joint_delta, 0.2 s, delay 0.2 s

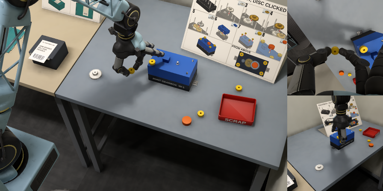R joints 22 26 3 117 -2 38 11, 595 -187 139, 0 0 -100, 88 -48 0, 19, tips 0 -23 176, 30 125 157, 0 20 178, -30 127 155. Torso joints 485. Base. Camera -259 -683 1291, 52 28 -80, 39 -92 -6

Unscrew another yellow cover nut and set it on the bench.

R417514401536580450878485t500510496i500501499m500486495r500500500 B500500500
